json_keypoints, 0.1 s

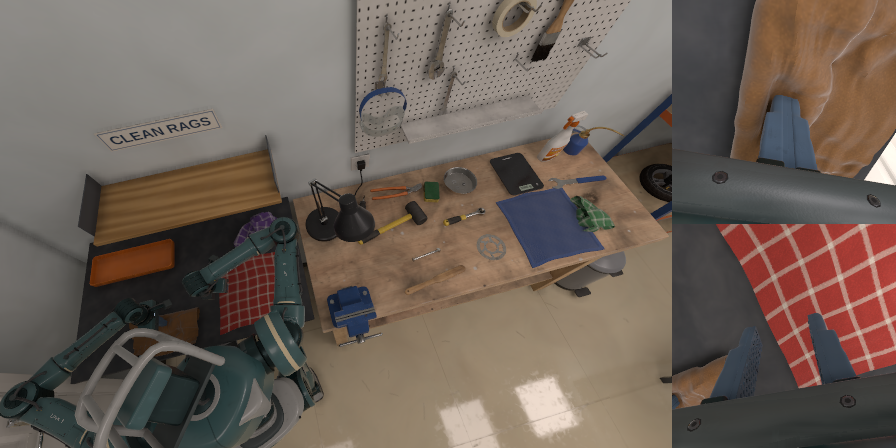R 376 -96 131, 24 -7 -97, -55 -83 -8, 40. L 415 156 33, 0 1 -100, -94 34 0, 0. Base. Camera -163 -303 1218, 41 -23 -88, -55 -83 -4
{"right": {"points": [346.8, -86.9, 246.6, 392.7, -70.8, 132.8, 359.7, -120.7, 128.3]}, "left": {"points": [414.9, 155.0, 152.9, 405.9, 159.2, 32.9, 424.7, 152.5, 32.9]}, "base": [0.0, 0.0, 0.000]}

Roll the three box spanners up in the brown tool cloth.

{"right": {"points": [346.8, -86.8, 246.8, 392.7, -70.7, 133.0, 359.8, -120.7, 128.5]}, "left": {"points": [414.8, 155.0, 152.4, 405.7, 159.2, 32.4, 424.6, 152.5, 32.4]}, "base": [-0.1, 0.0, 0.000]}
